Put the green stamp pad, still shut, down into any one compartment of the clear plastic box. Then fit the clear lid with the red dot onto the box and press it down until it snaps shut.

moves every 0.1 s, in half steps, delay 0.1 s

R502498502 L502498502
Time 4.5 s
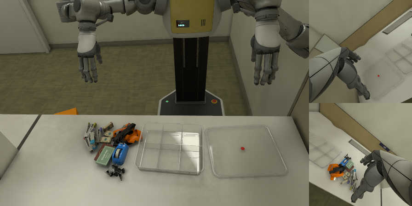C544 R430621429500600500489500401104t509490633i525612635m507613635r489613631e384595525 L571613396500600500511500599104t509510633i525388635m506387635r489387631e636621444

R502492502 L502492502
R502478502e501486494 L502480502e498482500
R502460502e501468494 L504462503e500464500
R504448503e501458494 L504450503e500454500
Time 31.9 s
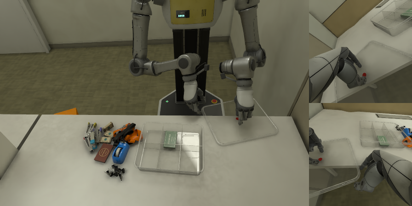C544 R538695437548588500455524414028t514520634i516582635m507547580r489543571e461677510 L575693414500600498506502600020t515473633i516421635m507453579r489456569e620679507

hold
R507500504i500499500
R511500506 L499506504502502500500
R512498511 L499506504502506500500
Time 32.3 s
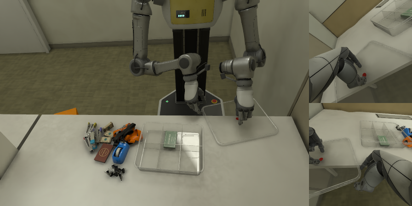C544 R539695437548588500455524414029t514520634i516583635m507547580r489543571e462677510 L575693414500600498506502600020t515473633i516421635m507453579r489456569e620679507

R511500515i501497500 L499506504502508500500
R511500516i501496500 L497506505500512500500
R513500519i501495500 L497506505500514500500
R514500521i502494500e498498500 L497506505500516500500
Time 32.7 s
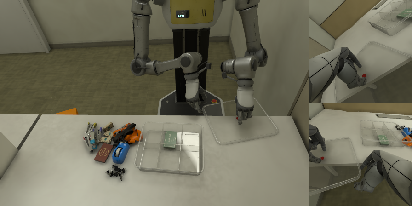C544 R540695439548588499455524414030t513520634i515585635m507547580r489543571e463678511 L575693414500600498513502599022t514475633i516422635m507453579r489456569e622679507

R514500523i502493500e491496492 L497506504502516500500r500501501
R514500523i502492500e490494490 L495506503500516500500
R514500523i502492500e492496490 L497506504500516500500
R516500522i502491499e499498496 L497506504500516502500
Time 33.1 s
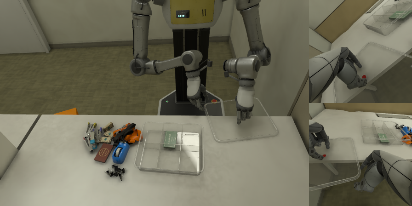C544 R542695443547588499455524414030t513520634i516584636m507547580r489543571e462678511 L575693414501600499524501597025t514479634i516423635m507453579r489457570e625677506

R514500521e506502501 L497506504500514502500
R515500519i502492499e507502504 L495506503500512502500
R513500517 L495506503500510502500
R512498513 L496506501500508502500
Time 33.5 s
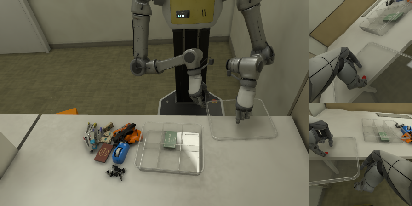C544 R545695447547588499455524414028t513520634i516582635m507547580r489543571e462678511 L575693414500600499533501594026t514480634i516423635m507453579r489457570e629676505

R508498510 L497506504500506500500
L497506504500504500500
R504498503i501494500
R504498503 L498506502
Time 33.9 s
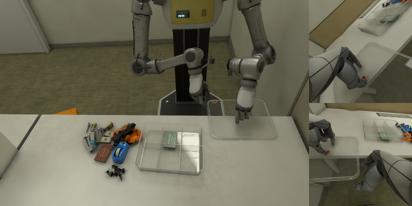C544 R546695448548588500455524414028t513520634i517581635m507547580r489543571e463678512 L575693414500600499537501593025t514480634i516423635m507453579r489457570e631675504

hold
R500498502 L496506501i500498500
R490498500i500495499 L491506502t500498500
R480498500 L485506501t500499500i500496500m500500501r500500501
R473500501 L482506500t500499500i500495500m500500502
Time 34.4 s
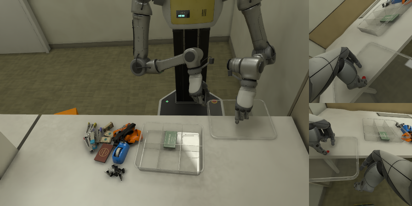C544 R545695448548588500455524414026t513520634i517578635m507547580r489543571e462678512 L574693414500600499537501593026t514480634i516423635m507453579r489457570e630675504

R472498498i500502500 L482504500t500499500
R479486492i499504501 L495490505t500499500i500496500
R489476485i499505501 L512474511i500497501
R497474473 L539464518501492504500i500499500
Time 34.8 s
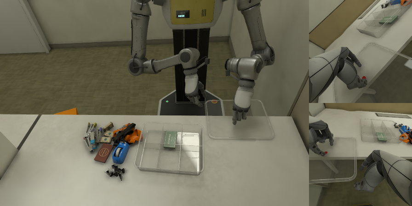C544 R540693447548588500455524414027t514520634i516580636m507547580r489543571e459678513 L572692414500600500537500593028t514480634i516418635m507453581r489457571e629675503

R501480464500498500500e501484464 L558466524505484507500i500501500
R502486458500496500500e500482461 L564482525508474510500
R500490459e501484465 L564496525512468511500
R499494473500498498500 L560502524514466511500
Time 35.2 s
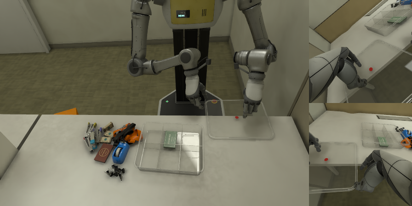C544 R540690439548588501457525413028t514520634i516582636m507547580r489543571e459675507 L584687419494600503524499597028t514480634i516418635m507453581r489457571e633675508

L560502524514464511500
L560504524514464511500
L560504524512464511500
L560504524512464511500
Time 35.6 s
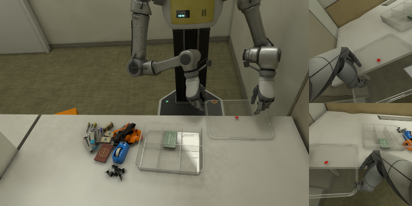C544 R540690437549587502458525413028t514520634i516582636m507547580r489543571e459674504 L596688424484598510500490599028t514480634i516418635m507453581r489457571e634676515

L561504522514464511500
L561504522514466511500
L557502523512468511500
L535500517509478508500
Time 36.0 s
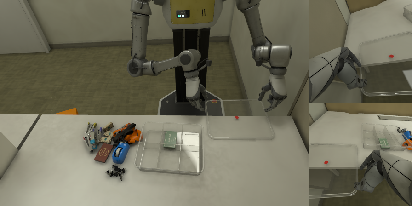C544 R540690437549587501458525413028t514520634i516582636m507547580r489543571e459674504 L607688428474596513479481596028t514480634i516418635m507453581r489457571e634677521

hold
hold
hold
R499510504 L500514500502502498500
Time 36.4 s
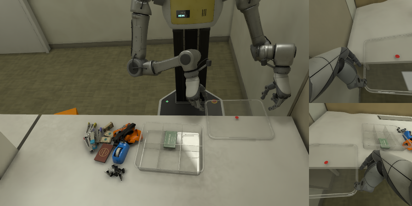C544 R540690437549587501457525413028t514520634i516582636m507547580r489543571e459674504 L611689430469594514471476593028t514480634i516418635m507453581r489457571e634678523

R501522504500502500500 L500528502505504497500
R503526505 L500532502
R504522503 L496524501
R506512501 L491514502
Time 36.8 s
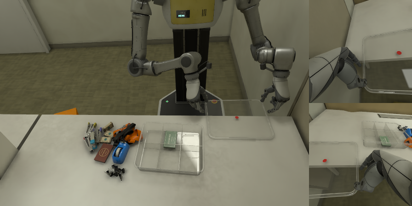C544 R541694437548587501457525413028t514520634i516582636m507547580r489543571e460675506 L611694430470594517472475593028t514480634i516418635m507453581r489457571e634678523

R508502500 L487502504
R510496500 L487496504
R510496500 L487496504
Ri501498499
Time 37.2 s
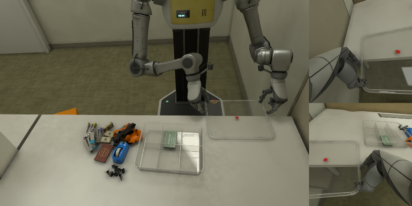C544 R543695437548588501456525414029t514520634i515584636m507547580r489543571e461675506 L610695430470594517472475593029t514480634i515416635m507453581r489457571e632678524

Li502504500
Ri502495499 L494498501i502505500
Ri503494500 Li502506500
R505496503 L494496501t500498500i502505500
R505484503i503493500 L494484501t501490499i503511499m500500497r500500498
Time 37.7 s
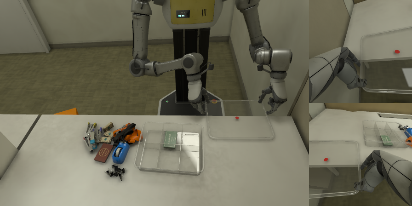C544 R543695437548588501456525414030t513520634i515585635m507547580r489543571e462675506 L609695430471594516471475593030t514480634i515415635m507453581r489457571e632678524

R504470501 L494470501t501483497i503518497r500500497
R504452499i503492500e503488472 L492452500t501483497i503520497m500500496r500500497
R503440496i503491500 L491440496t500494498i503515498m500500497r500500497
R496436491i504490500 L480436490t498503500i502507499m500500497r500500497
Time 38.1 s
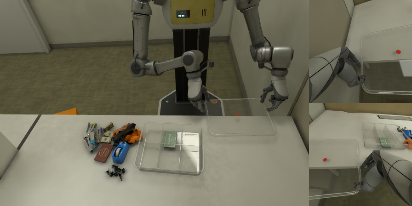C544 R543690436548588501455525414030t513520634i515585635m507547580r489543571e462675504 L609690430471594516471475592012t516466632i515422634m507453577r489457568e633678521

R484440487i504489500 L468442486t498508501i502503500m500500497r500500497
R465454479i504489500 L449456478502504502500t498508502i501501500m500500497r500500497e488492438
R449468471i504489499 L433470470t498507501i501502500m500500497r500499498
R435482469500498498500i503489499 L420482464500506502500t499505501i502503500m500499499r500498499
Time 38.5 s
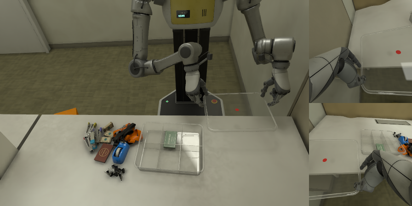C544 R538679433548588500455525414029t513520634i516583636m507547580r489543571e461672498 L605679427470594516471475592019t515471633i515419635m507453573r489457565e632676511

R425490467i503490499e445484499 L410490462t499504501m500500501r500499501
R423494468498500500500e440482504 L405494463t499503501i502505500m500500503r500500503
R421496468498500500500e440482506 L403496462500504502500t499504500i502504500m500500507r500501506
R419498466 L404496460500506502500i503505500m500500507r500501506
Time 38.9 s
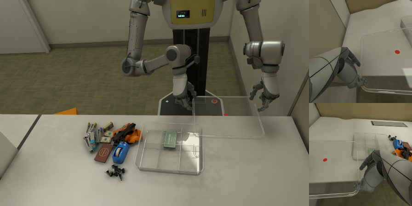C544 R523677426548588500455525414028t513519634i516581635m507547580r489543571e451669498 L590677419471594517472475593027t514477634i514414635m507453573r489455565e624675499

R418498463t500501500 L406498461i503508500
R421498466498500498500i502493499 L405498463t500501500i504510500r500500502
R421498468i502494499 L405498463500504502500i504511500
R421498468498500500500 L406496461498506502500i504512500
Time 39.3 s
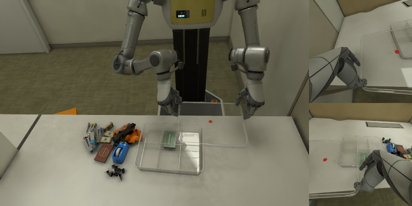C544 R506676419548588500454525415027t513520634i517580635m507547580r489543571e440665500 L572677410471594518473474593031t514480634i514413635m507453580r490456571e613674489

R421498466498500500500e452474505 L405496463i504513499e463476450
R422498464i502495500 L405496465i505513499e474470446
R422498464498500498500 L405498463499504504500i505513499e479464441
R425498467 L409498464499506504500e476464444
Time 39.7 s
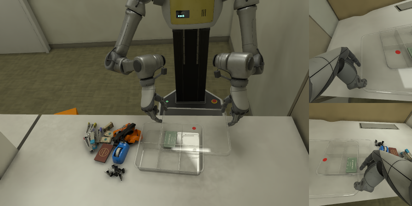C544 R488677411548588499452525416027t514520634i516581635m507547580r489543571e430661502 L555677402472594518474475593030t514480634i515416635m507453580r489456571e605669479

R433498470498500500500 L417500467i504512499e469466453
R446500473i503493499 L427502475i504512498e475470460
R459504480 L441504480e487472465
R469506482 L450506484e485478473
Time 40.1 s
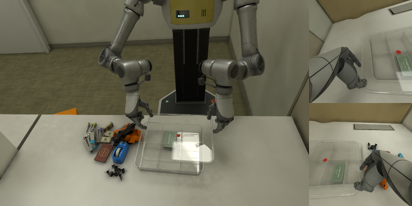C544 R472677405548588498451525417028t514520634i516582636m507547580r489543571e423656503 L539677394472594519476474594028t514480634i516418635m507453580r489456571e600662469

R473506482 L454506485499504504500i503509499
R486504489 L467502491
R500500498498498498500i503491500
Li503509500
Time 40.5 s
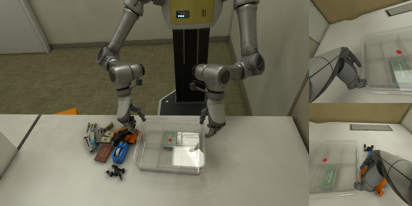C544 R465679401548588498451525417028t514520634i516583635m507547580r489543571e421654503 L532679390472594519476474594028t514480634i516420635m507453580r489456571e597659465

Li503508500
L493498503t500499501
R512500500i504491499
R514502501500498498500 L492500500500504502500
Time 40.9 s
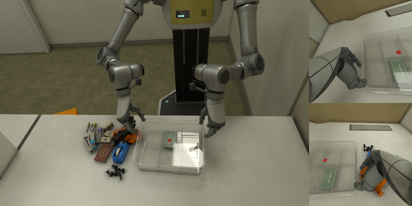C544 R465679401548588498450525417028t514520634i516583636m507547580r489543571e421655503 L532679390472594519476474594028t514480634i516419636m507453580r489456571e597659465

R515504499502498498500i504490499 L495504497502506502500t500500499i503508499
R515506497i503491499 L495508497
R515508497 L494510499
R514508501500498498500 L493510503t500501500
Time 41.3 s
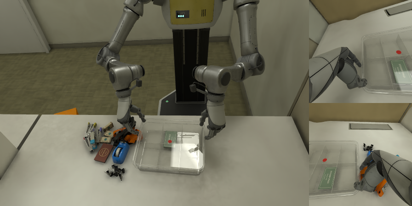C544 R465680401548588498450526417028t514520634i517582635m507547580r489543571e421655503 L532680389472594520477473594027t514479634i516419636m507453580r489456571e597659464

R514508503 L493508505
R512510500 L491508504
R512510500 L491508504
R512506500 L491506504
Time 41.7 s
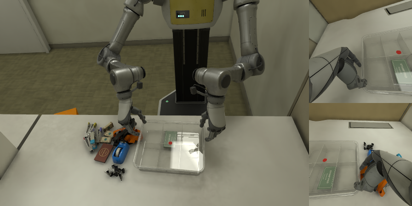C544 R465682401548588499449526418028t514520634i517582635m507547580r489543571e422655503 L532683389472594520477474594029t514480634i516418636m507453580r489456571e598659465

Rt500499500 Li503508499
hold
Lt500499501
Rt500499500i502493499 Lt500500501i503506499
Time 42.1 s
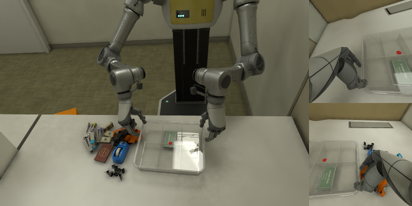C544 R465682401548588499449527418028t513519634i517581635m507547580r489543571e422655503 L532683389472594520477473594029t513481634i516419635m507453580r489456571e597659465

R504504503t499498500i502494500 L499504504t500501500i503505499
R491502504i502495500 L507504504t500501500i503504499
R485486505i502496500 L516496501
R482468507t500499500i501498500 L522482500i501502500
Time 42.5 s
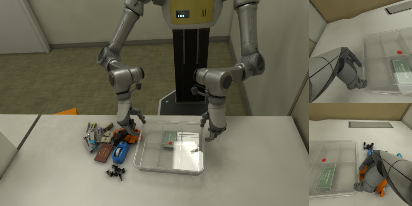C544 R464683401549587499450527418029t513517634i518578635m507547580r489543571e422655503 L533683389471594520478473594030t513483634i518420635m507453580r489456571e598659465

R498452498497494505500t500501500i499504500 L522462502500502500500i499499500
R521452486497488514500i498506500 L518446504i498495501
R545468470496482522500i498506500 L529438510i498495501
R556488462495480526500 L546434517
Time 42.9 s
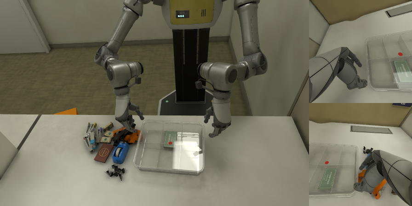C544 R465675399543590500453523415030t513518634i517582635m507547580r489543571e420652500 L537675389471594521479473594030t513482634i518419635m507453580r489456571e600658464

R563498460495478527500 L560432524
R565498460494476529500 L562434527500500500500
R565498460492476529500 L545454521
R565500458492476529500
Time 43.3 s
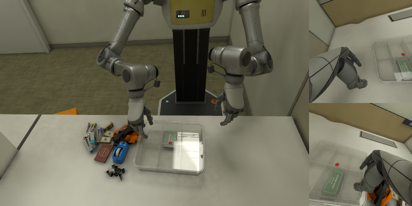C544 R475675392527596503463513408031t513518634i516584635m507547580r489543571e427648488 L547663393471594520479474594031t513482634i517417636m507453580r489456571e606657463

R565504458492478529500
R565504460492478529500
R561508469494482521500e545482456
R553514480495490513500
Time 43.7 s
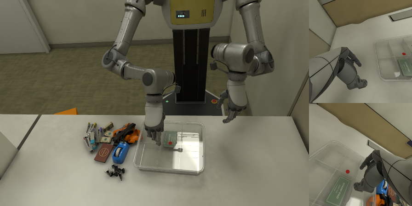C544 R489676382504600500479501402031t513518634i516584635m507547580r489543571e437644476 L549661394471594520479473594031t513482634i517417636m507453580r489456571e607656463

R545520491
R538522495
R527516497
R510506500500500500500
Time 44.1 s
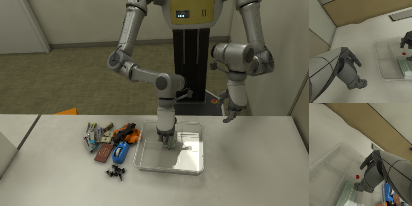C544 R497680379500600499481499402031t513518634i516584635m507547580r489543571e445644472 L549661394471594520479473594031t513482634i517417636m507453580r489456571e607656463

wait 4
L502498502
Rt500499500
hold
hold
hold
R502500502500498500500
R502506502
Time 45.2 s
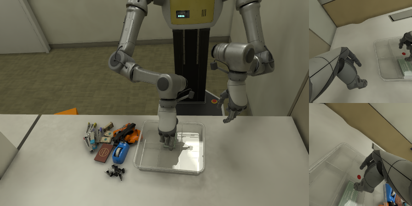C544 R498680379500600499481500402031t513518634i516584635m507547580r489543571e446644472 L549661394471594520479473594031t513482634i517417636m507453580r489456571e607656463

R500512502500496500500
R500518502500496500500
R500524502500496500500
R500526502500496500500t500499501
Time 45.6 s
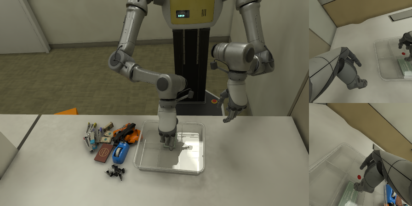C544 R498681379500600499484499401031t513518634i516584635m507547580r489543571e446644472 L549661394471594520479473594031t513482634i517417636m507453580r489456571e607656463

R500530502500496500500
hold
R497532504i501500501
hold
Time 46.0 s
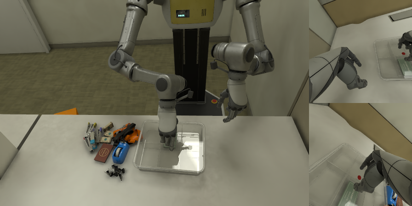C544 R499681379501600500486500401032t513517634i515584635m507547580r489543571e446644472 L549661395471594520479473594031t513482634i517417636m507453580r489456571e607656463

Rt500500501i502500501
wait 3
R499530504t500501501
R499522504i502501500
R499514504500496502500
R497510504498494502500t500501500
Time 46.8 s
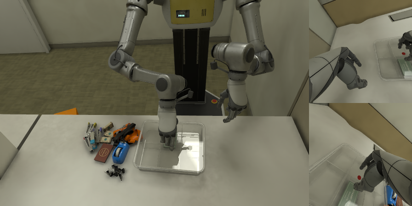C544 R499680379501600500485500401031t513518635i517584636m507547580r489543571e446644472 L549661394471594520479473594031t513482634i517417636m507453580r489456571e607656463

R497506504498490502500
R497506505498490500500
R497504505498490500500
R497504504498490500500
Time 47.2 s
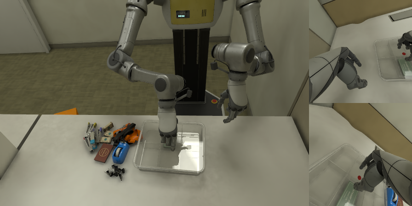C544 R499680379501600500491500400031t513518635i517584635m507547580r489543571e444643472 L549661394471594520479473594031t513482634i517417636m507453580r489456571e607656463

R498504502498488502500i499500500
R495504503500488502500t500499499i499500500
R497504504500490500500
hold
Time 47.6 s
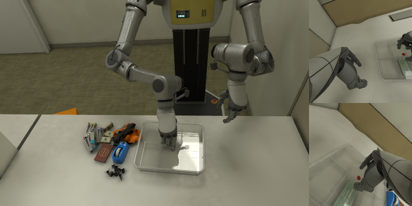C544 R498681379500600500499500400031t513518634i517584636m507547580r489543571e442643473 L549661394471594520479473594031t513482634i517417636m507453580r489456571e607656463

hold
R500498502
R500504500
R500510500
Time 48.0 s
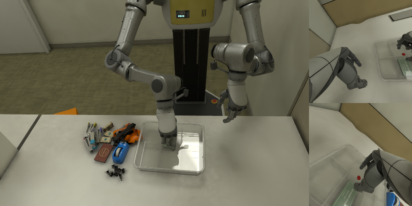C544 R498681379501600500500500400031t513518634i517584636m507547580r489543571e442643473 L549661394471594520479473594031t513482634i517417636m507453580r489456571e607656463

R500512502
R501516504
R501522504t500500501
R500526502i499500500
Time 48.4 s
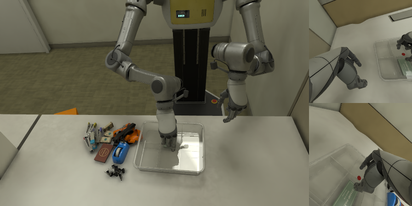C544 R498682379501600499500499400031t513518633i517584635m507547580r489543571e442643473 L549661394471594520479473594031t513482634i517417636m507453580r489456571e607656463

R500530502
R501532504
R501534504
hold
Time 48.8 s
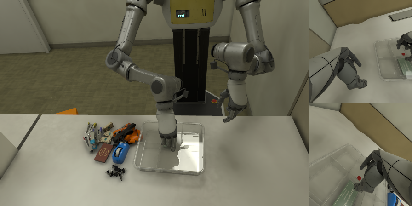C544 R498682379501600500500500400031t513517634i516583635m507547580r489543571e442643473 L549661395471594520479473594031t513482634i517417636m507453580r489456571e607656463

hold
R500496502t500499501i500503501
R499488506t499495501i500507501
R499472506t498491500i500511500
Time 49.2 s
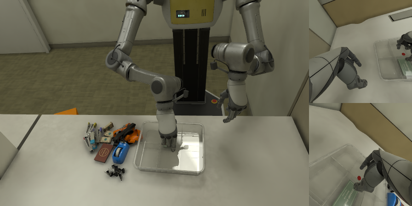C544 R498682379501600500500500400033t513517635i516585636m507547580r489543571e442643472 L549661394471594521479473594031t513482634i517417636m507453580r489456571e607656463

R497450514t499492499
R487424524i500504499
R477412532 L501498504
R470406537e460464498
